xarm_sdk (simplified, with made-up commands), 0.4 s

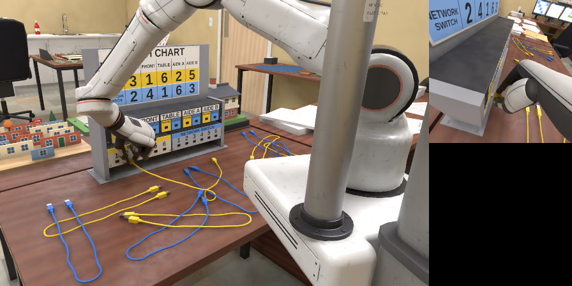R 615 406 74, 36 14 -92, 34 -94 -1, 3, tips 20 49 176, 22 82 179, 9 64 89, -14 62 79, -32 60 72. Base. Camera -410 423 508, 90 -26 -36, -27 -96 2
arm.set_servo_cartesian([614.9, 406.4, 74.3, -179.5, -22.9, 19.9])
arm.set_gripper_position(18)
arm.move_thumb(19.8, 48.8, 176.4)
arm.move_index(22.5, 81.6, 179.2)
arm.move_middle(9.3, 64.1, 88.6)
arm.move_ring(-14.4, 61.8, 79.0)
arm.move_little(-31.6, 59.8, 71.9)
base.move(0.0, 0.0, 0.0)

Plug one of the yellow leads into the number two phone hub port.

arm.set_servo_cartesian([603.4, 399.5, 68.9, -179.6, -22.8, 22.1])
arm.set_gripper_position(75)
arm.move_thumb(21.1, 41.6, 176.0)
arm.move_index(21.3, 90.3, 178.1)
arm.move_middle(9.3, 62.7, 94.6)
arm.move_ring(-14.4, 59.8, 84.0)
arm.move_little(-31.1, 58.3, 76.4)
base.move(-0.2, 0.0, 0.0)
